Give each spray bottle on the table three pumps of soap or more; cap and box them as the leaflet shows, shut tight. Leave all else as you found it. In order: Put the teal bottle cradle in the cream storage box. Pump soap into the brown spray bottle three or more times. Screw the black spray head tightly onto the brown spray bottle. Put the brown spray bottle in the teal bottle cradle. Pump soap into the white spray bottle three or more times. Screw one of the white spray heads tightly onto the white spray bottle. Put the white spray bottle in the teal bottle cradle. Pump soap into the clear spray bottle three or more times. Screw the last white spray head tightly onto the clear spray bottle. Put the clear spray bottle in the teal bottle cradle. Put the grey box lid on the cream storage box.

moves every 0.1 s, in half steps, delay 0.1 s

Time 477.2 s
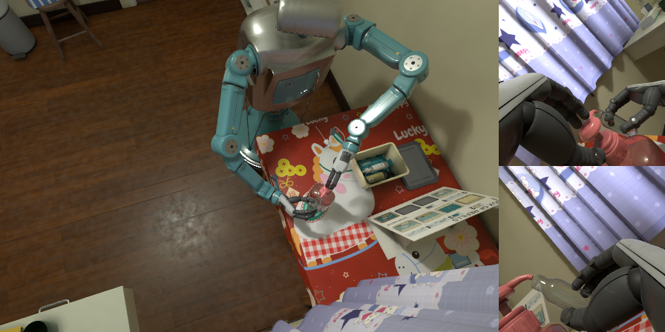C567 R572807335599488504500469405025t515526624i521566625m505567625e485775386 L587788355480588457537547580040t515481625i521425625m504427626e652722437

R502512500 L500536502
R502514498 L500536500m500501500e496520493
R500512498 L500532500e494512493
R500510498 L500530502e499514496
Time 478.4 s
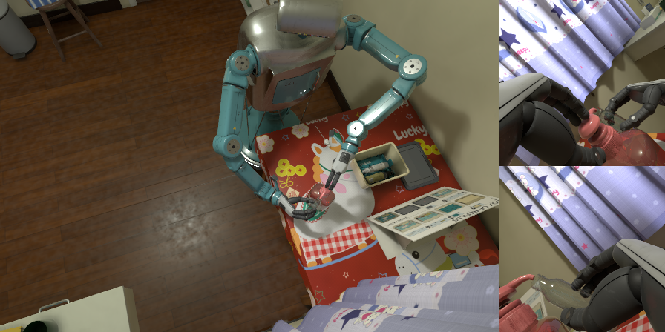C567 R572809335599488504500469405025t515526624i521566625m505567625e486776386 L587791355480587455536549579042t515481625i521425625m505424625e652725437

R500492498 L498488500
L498500500
R500504500 L500514500m500501499
R500508502 L500528500
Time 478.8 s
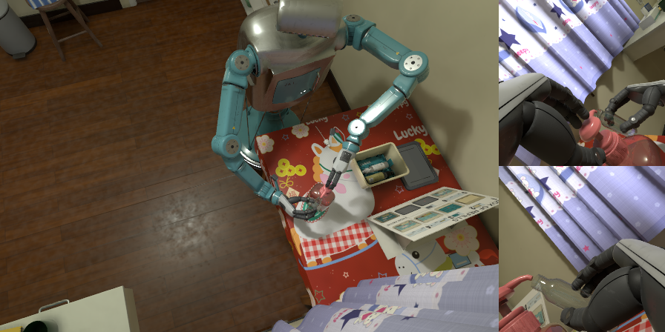C567 R572807334599488504500469405025t515526624i521566625m505567625e485774386 L587788355480588457536547580040t515481625i521425625m504427626e651721437

R500512500 L500536500m500500499
R500514498 L500536500
R500514498 L500532502
R502510498t503513496i499490497 L500530502m500501501
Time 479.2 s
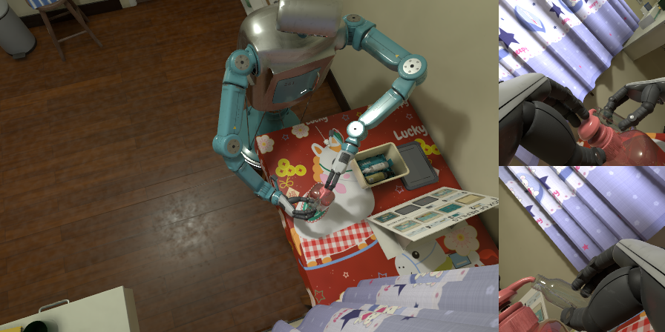C567 R572809335599488504500469405025t515526624i521566625m505567625e486775386 L587792355480588456536548580041t515481625i521425625m504425624e652726437

hold
R500504498
Lm500503502
L500520500m500504502
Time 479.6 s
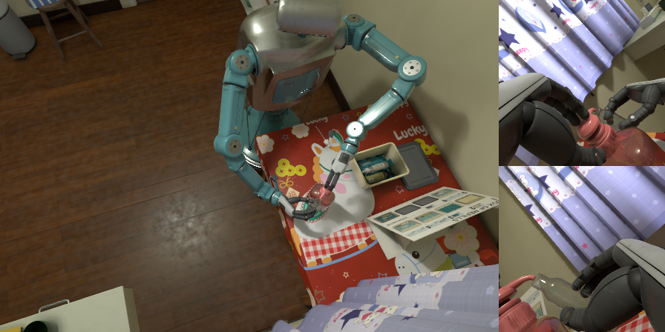C567 R572810335599488504500469405025t517526624i521566625m505566625e487776387 L587793355480587455536549579042t515481625i521425625m504423624e653727437

R502496498 L500510500
R502488498 L500496498m500505502e489476496
R502484498 L500486498e487464499
R500486498t501513497 L498480498
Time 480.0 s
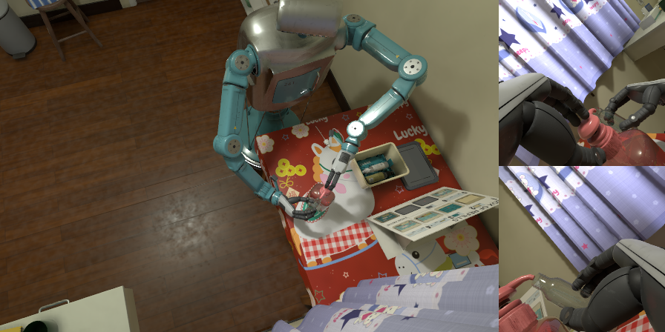C567 R572809335599488504500469405025t517526624i521566625m505566625e486775386 L587791355480587455536549579042t515481625i521425625m504425625e653725437

L500488500
L500500500
R502504502 L500514500m500500499
R502508500 L500528500m500499499
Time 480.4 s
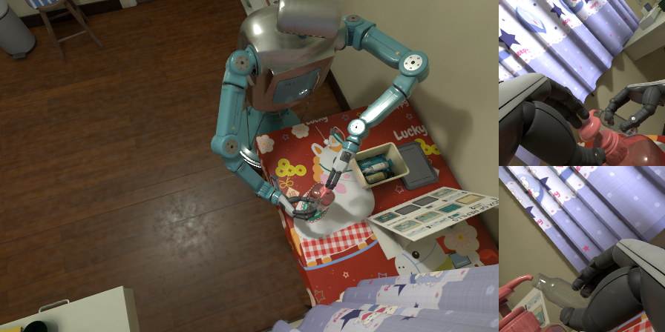C567 R572807335599488504500469405025t517526624i521566625m505566625e485774386 L587788355480588457537547580040t515481624i521425625m504427627e651721437

R500512500 L500536500
R500514500 L500534500
R500514498t500513497 L500532500m500500501
R499510496 L502530502
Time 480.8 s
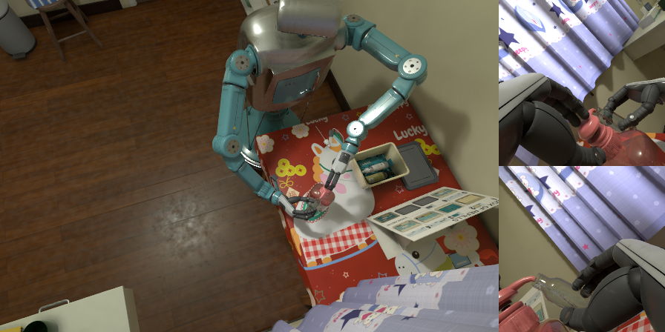C567 R572809335599488504500469405025t517526624i521566625m505566625e486775386 L587792355480588456536548580042t515481625i521425625m504424625e652725437

R499506496
Lm500504501
R502504498
R502502498 L500520498i500501501m500505502
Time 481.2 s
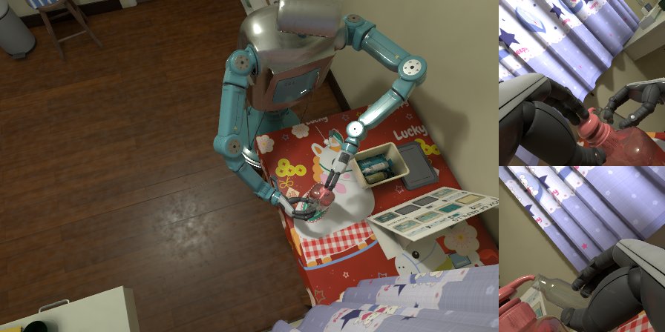C567 R571810335599488504500469405025t516526624i521566625m505566625e487776386 L587793355480587455536549579043t515481625i521425625m504422625e653727437

R502496500 L500510498
R500488498 L498496498m500506502
R500486498 L498484498m500506501
R500486498 L500480498m500505500
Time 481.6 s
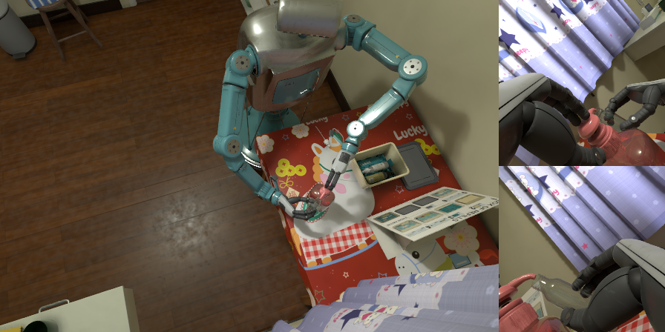C567 R572809335599488504500469405025t516526624i521566625m505566625e486776386 L587791355480587455536549579042t515481624i521425626m504424626e653725437

L500488498
R500498500
Lm500500499
hold
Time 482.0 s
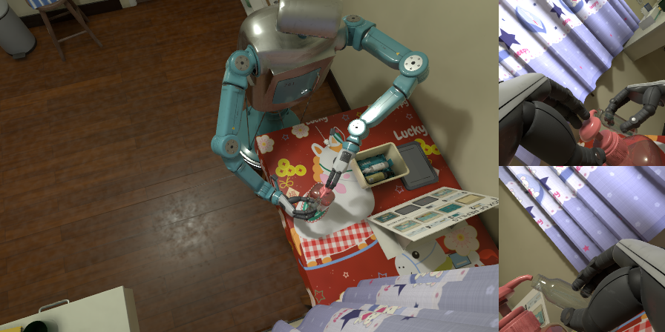C567 R572807335599488504500469405025t516526624i521566625m505566625e485774386 L587788355480588457536547580040t515481624i521425626m504428626e652722437

R500500500 L500500500m500498500
Li500500499m500497500
hold
hold
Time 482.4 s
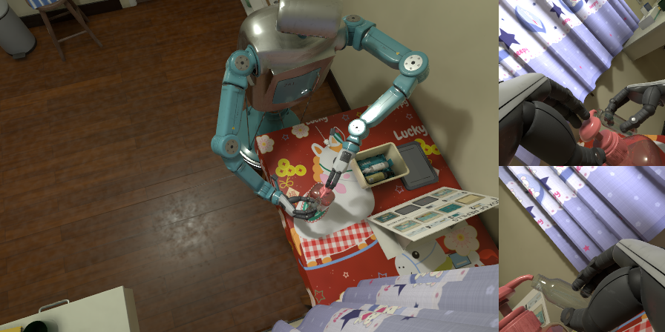C567 R572807335599488504500469405025t516526624i521566625m505566625e485774386 L587788355480588457537547580040t515481625i521426626m504427625e652721437

hold
hold
hold
hold
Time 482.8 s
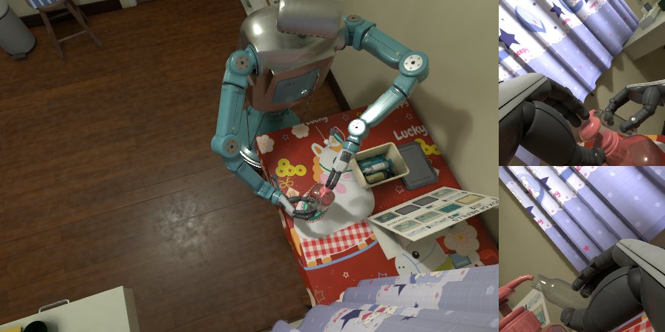C567 R572807335599488504500469405025t516526624i521566625m505566625e485774386 L587788355480588457537547580041t515481625i521426625m504425625e652721437

hold
hold
hold
hold
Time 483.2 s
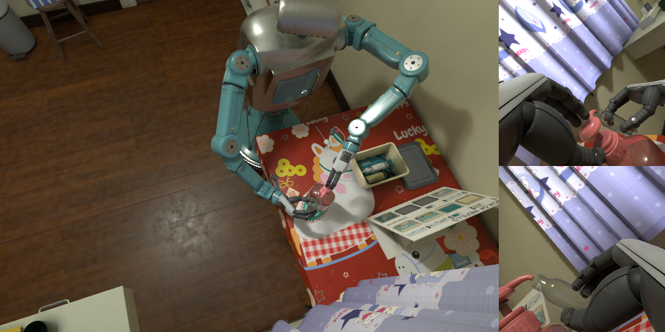C567 R572807335599488504500469405025t516526624i521566625m505566625e485774386 L587788355480588457537547580041t515481625i521426625m504425625e652721437

hold
hold
hold
hold
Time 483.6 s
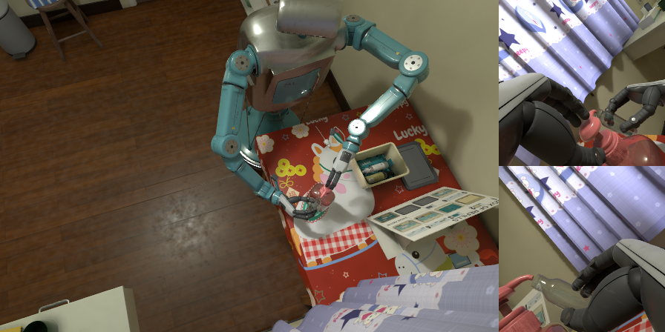C567 R572807335599488504500469405025t516526624i521566625m505566625e485774386 L587788355480588457537547580041t515481625i521426625m504425625e652721437

hold
hold
hold
hold
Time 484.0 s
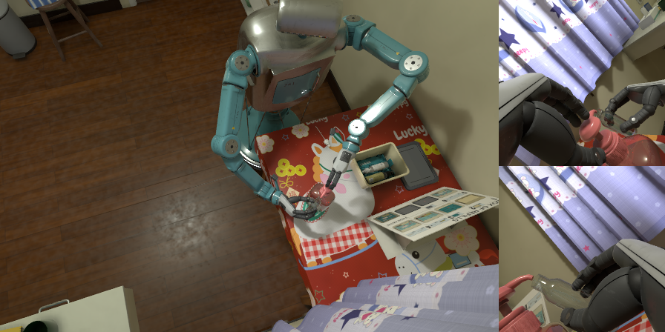C567 R572807335599488504500469405025t516526624i521566625m505566625e485774386 L587788355480588457537547580041t515481625i521426625m504425625e652721437

hold
hold
hold
hold
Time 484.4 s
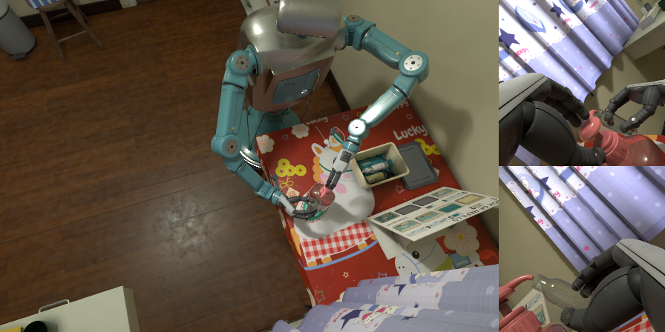C567 R572807335599488504500469405025t516526624i521566625m505566625e485774386 L587788355480588457537547580041t515481625i521426625m504425625e652721437

hold
hold
hold
hold
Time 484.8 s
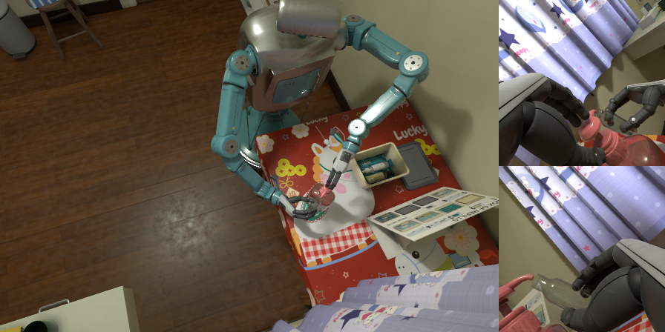C567 R572807335599488504500469405025t516526624i521566625m505566625e485774386 L587788355480588457537547580041t515481625i521426625m504425625e652721437

hold
hold
hold
hold
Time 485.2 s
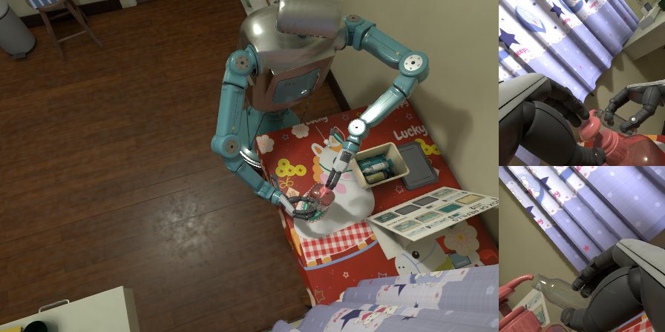C567 R572807335599488504500469405025t516526624i521566625m505566625e485774386 L587788355480588457537547580041t515481625i521426625m504425625e652721437

hold
hold
hold
hold
